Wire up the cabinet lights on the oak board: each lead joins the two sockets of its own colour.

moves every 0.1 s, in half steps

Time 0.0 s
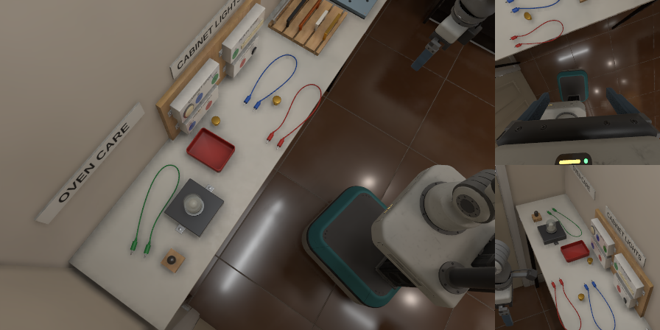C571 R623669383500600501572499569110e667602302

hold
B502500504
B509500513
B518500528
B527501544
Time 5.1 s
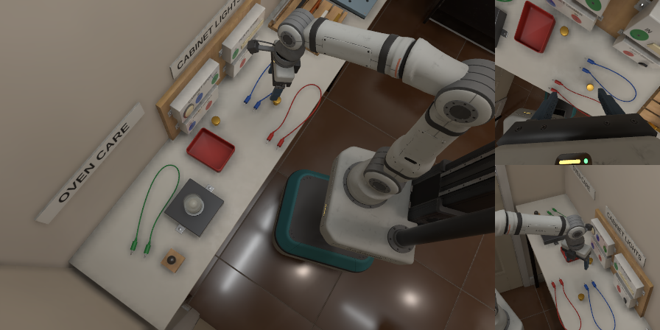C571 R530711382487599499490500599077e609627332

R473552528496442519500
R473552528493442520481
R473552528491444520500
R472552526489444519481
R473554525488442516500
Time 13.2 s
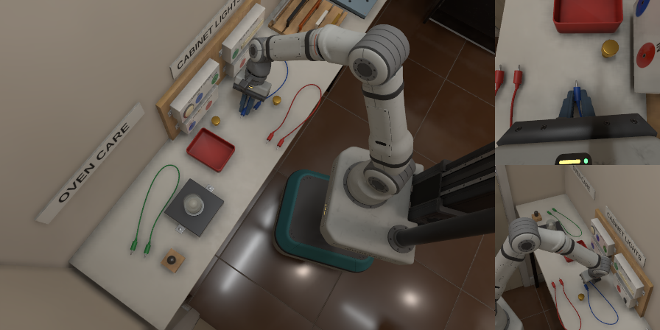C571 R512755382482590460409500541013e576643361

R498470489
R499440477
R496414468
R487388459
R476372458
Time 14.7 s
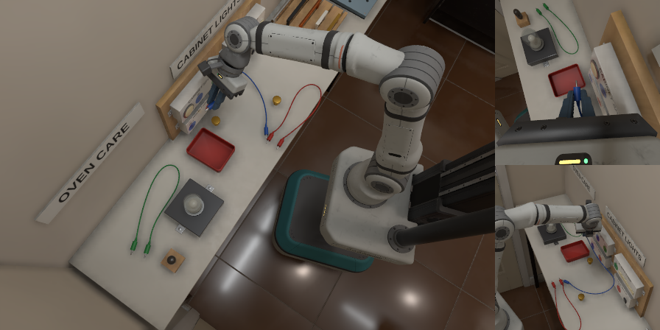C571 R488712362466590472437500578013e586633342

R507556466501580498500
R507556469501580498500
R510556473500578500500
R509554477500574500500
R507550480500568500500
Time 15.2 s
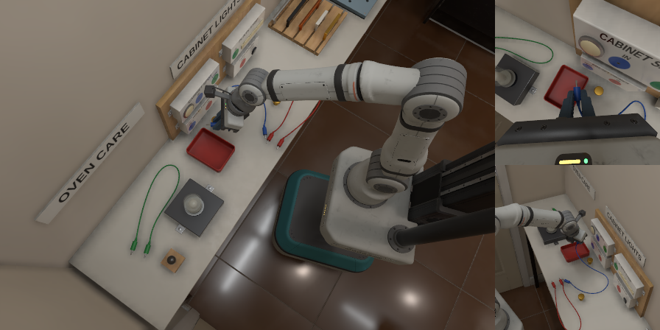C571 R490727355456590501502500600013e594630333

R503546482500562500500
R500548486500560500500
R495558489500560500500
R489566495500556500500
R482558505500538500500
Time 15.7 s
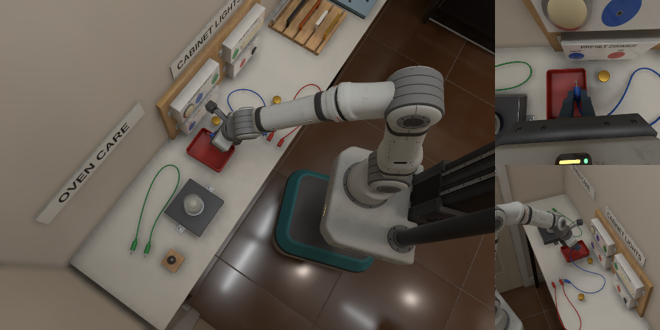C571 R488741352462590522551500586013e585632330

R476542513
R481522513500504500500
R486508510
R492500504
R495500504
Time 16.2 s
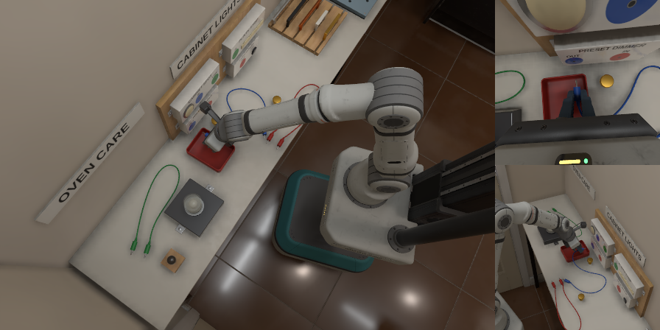C571 R484746354463590524554500584013e577635331

hold
hold
hold
R491498506
R479496512
R472498515
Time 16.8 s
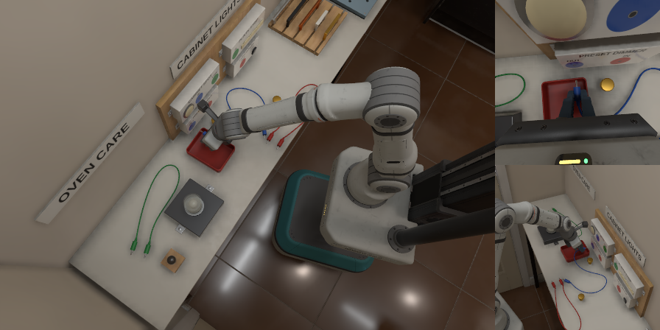C571 R482745356463590524554500584013e576636332

R472496515
R478498514
R482498512
R486498510
R488498506
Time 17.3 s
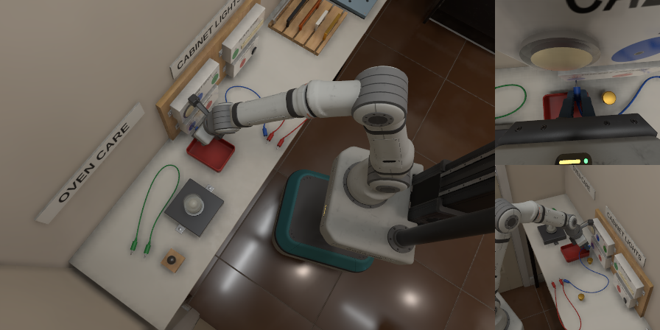C571 R476745359463590524554500584013e572638333

R491500506
R489500505
R492498504
hold
hold
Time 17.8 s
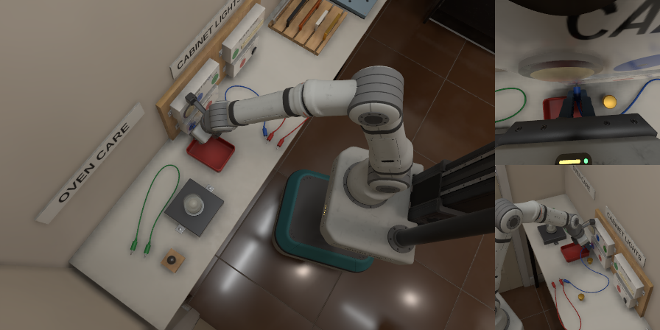C571 R475745360463590524554500584013e570639334

hold
R491498506
R486498510
R481498513
R477500515
hold
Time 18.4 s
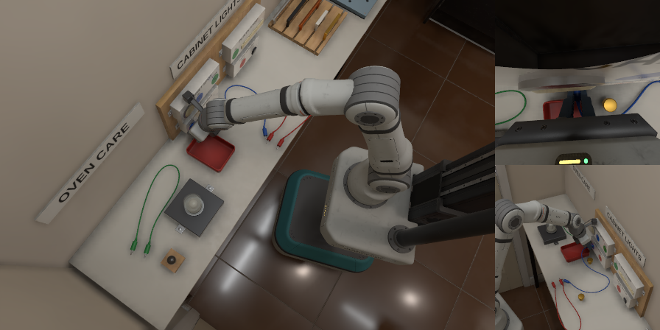C571 R473745361464591523554500584013e568640335

R482498512
hold
hold
R487498508
R492498504
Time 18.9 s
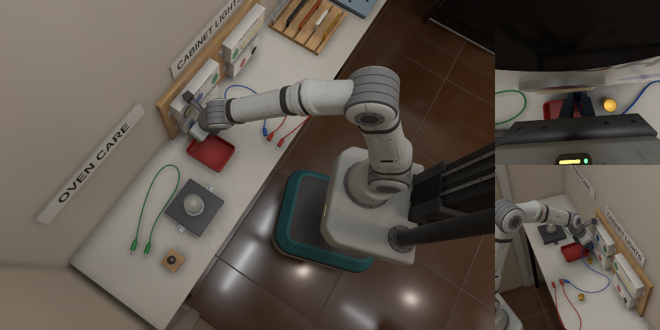C571 R473745361464591523554500584013e568640335

R497498500
R501498498
hold
hold
R501498498500500500513
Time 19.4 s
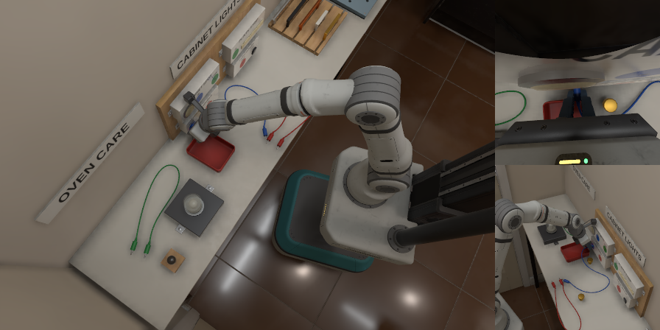C571 R473745361463590524554500584013e569640334

hold
hold
hold
R503498500
R510486497
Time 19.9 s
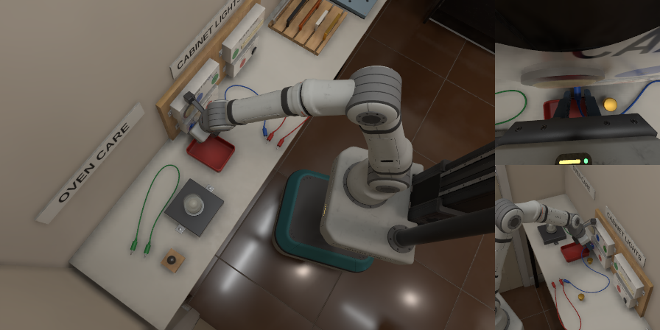C571 R474745361463590524554500584026e570640334

R519472491500498500500
R538456485499486502500
R554452482500472500500
R558458487500456500500
R550474491500446500500
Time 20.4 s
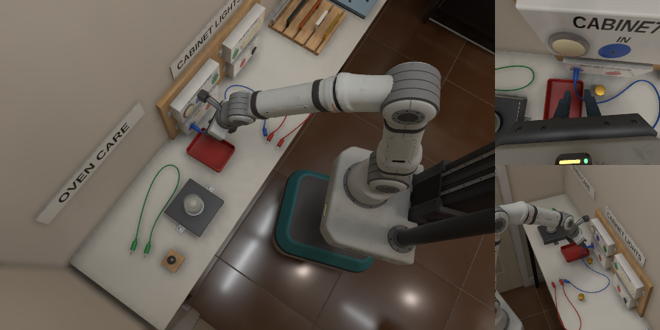C571 R485735357458590514532500595026e584633333

R544486497500440500500
R544490499500438500500
R544490499500438500500
R549492500500432500500
R553494501500424500500
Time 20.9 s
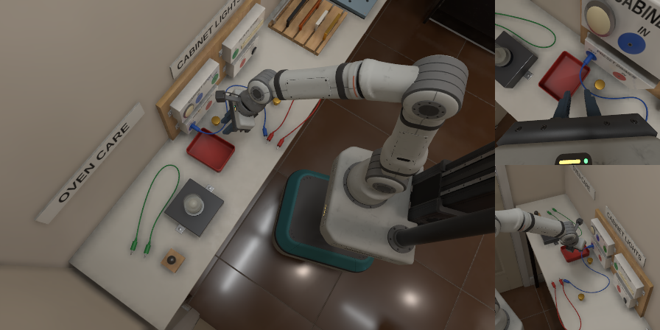C571 R498732357457590489475500597026e594630335

R555496505499420502500
R556496508499420502500
R557498509500418500500
R558500511500418500500
R557504513500420500500
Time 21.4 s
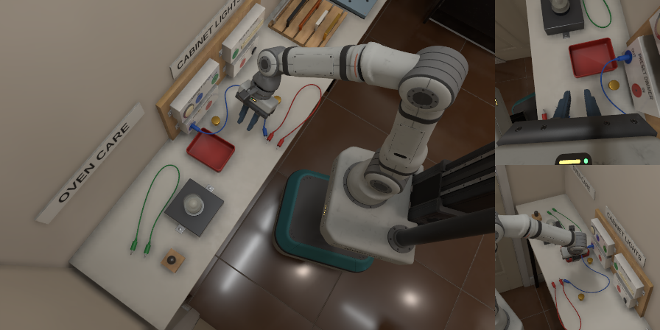C571 R513732359475589463416500555026e595631340

R556504515500420500500
R557508516500422500500
R557514520500424500500
R551526521500438500500
R539538520500456500500
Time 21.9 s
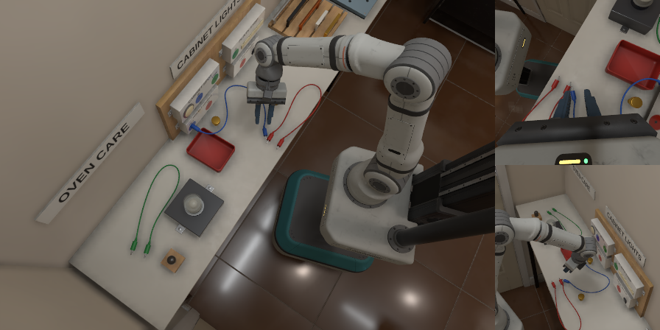C571 R527736364502589455400500494026e589633346

R525544513500476500500
R511542508500490500500
R503532502
R502520501
R500510500
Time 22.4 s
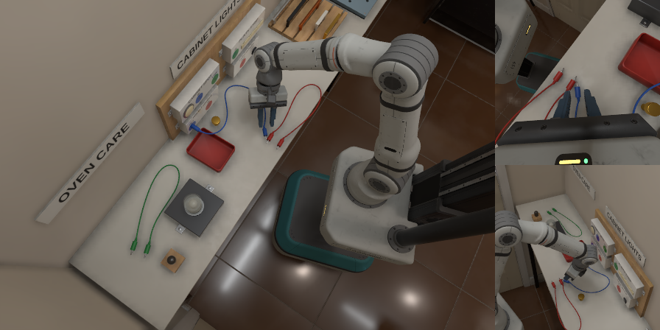C571 R529745366506589456401500486026e585635350

R500504500
R500502500
hold
hold
R501508498500496500500
R500516497500490500500
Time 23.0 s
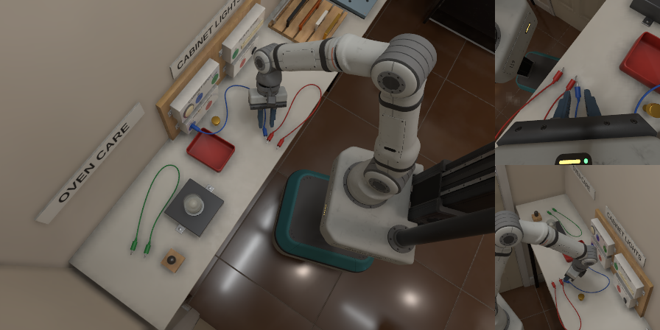C571 R530746366507589456401500484026e584636350

R500526497502484501500
R500532497502484501500
R501534496501490498500
R501532498501494498500
R500524500
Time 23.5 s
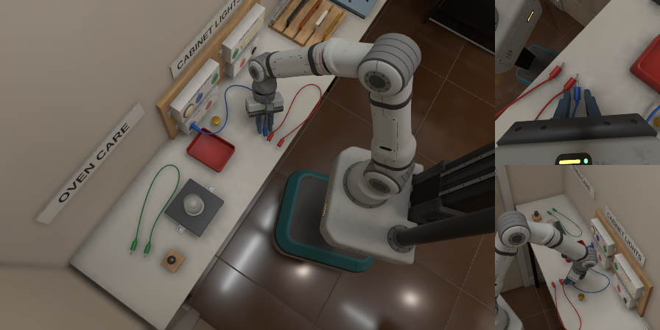C571 R529754365511590458403500474026e579639352

R500516500
hold
hold
R500502500500500500474
hold
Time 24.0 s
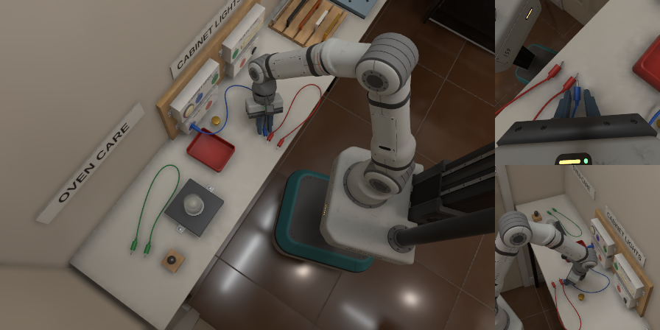C571 R529756365511590458403500474020e578639353

hold
hold
hold
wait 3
R500486500
R498466499500504500500
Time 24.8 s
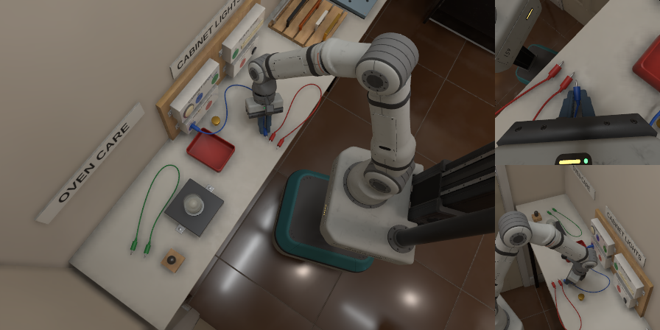C571 R529755365511590458403500474012e578639353

R493444493500516500500
R486434488500532500500
R478440487500552500500
R472454488500570500500
R468466490500578500500
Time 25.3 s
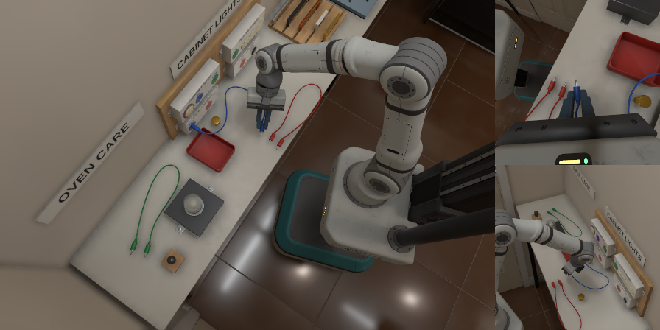C571 R525741362495590457401500511012e589633346

R465470490500580500500
R464470492500578500500
R465470495500578500500
R463472496500578500500
R462474498500580500500
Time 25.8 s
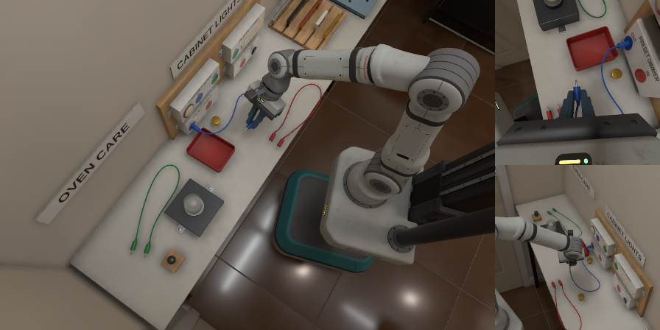C571 R516733360468590471433500574012e600629337

R462474498500580500500
R464472499500578500500
R466474500500574500500
R467476501500572500500
R467478501498568499500
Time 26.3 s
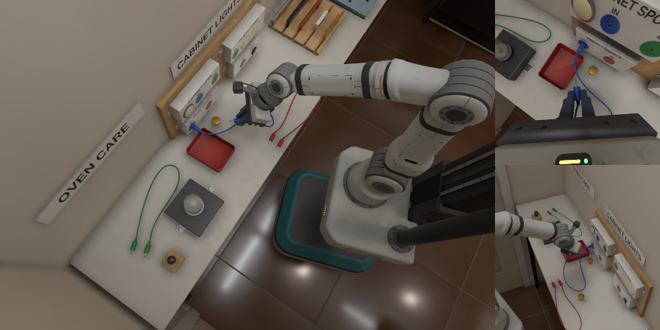C571 R506726360456590498496500600012e606628331

R468476504498566499500
R464478506500566500500
R454476509500564500500
R448476515500554500500
R455484519500530500500
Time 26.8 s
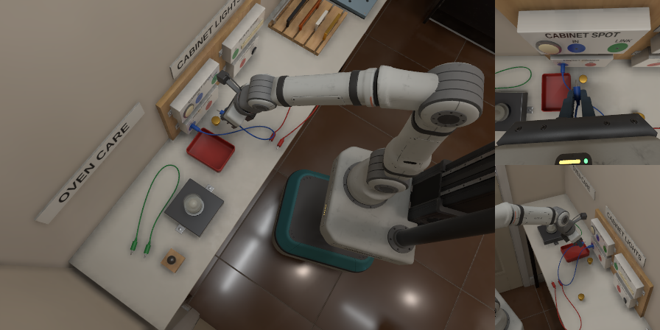C571 R495720362462590522550500587012e599629330

R466494517500510500500
R481498513
R490500508
R495500504
R496500502
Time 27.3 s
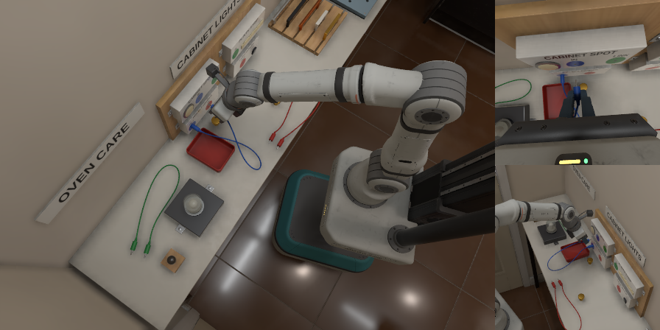C571 R490719365463590523553500585012e594630332

hold
hold
hold
R491500506
R482500512
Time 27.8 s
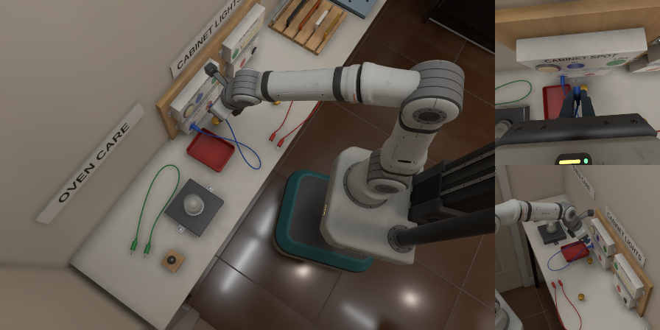C571 R488719366463590523553500585012e593630332

R477502515
R478500514
R482500512
R486500510
R489500509
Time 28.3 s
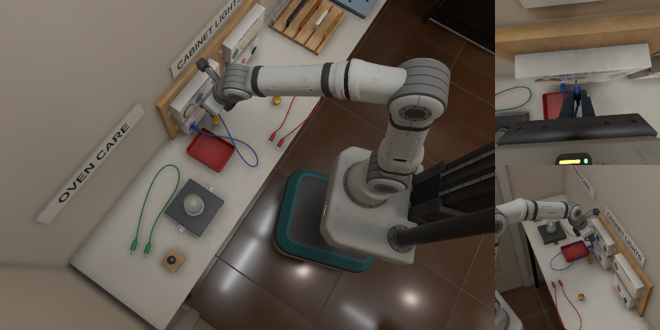C571 R483719369463590523553500585012e588632334

R490498508
R491498506
R489500505
hold
R492500504500500503500
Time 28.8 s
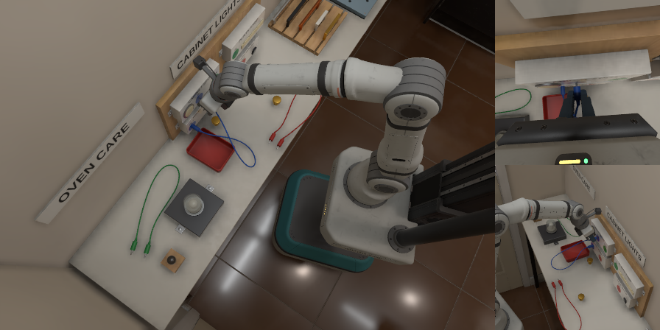C571 R482719370464590523554500584012e586632335

hold
hold
R491500506
R483500510
R478500514
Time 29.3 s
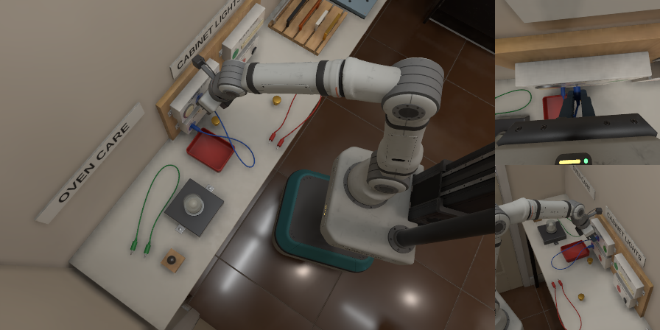C571 R481719371464591523554500584012e585633335

R475500514
R475500514
hold
hold
hold
R487500508
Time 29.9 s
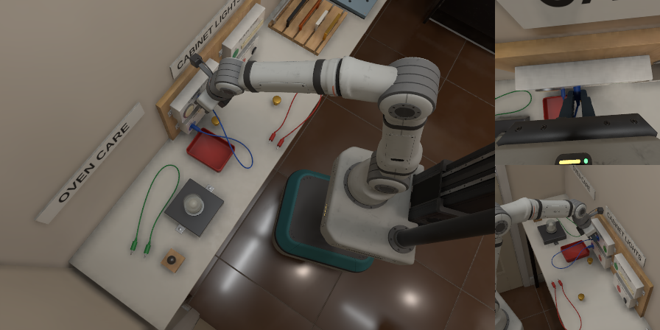C571 R480719371465591522554500584012e583633336

R494500505
R499500502
R501498498
hold
R503498500
hold
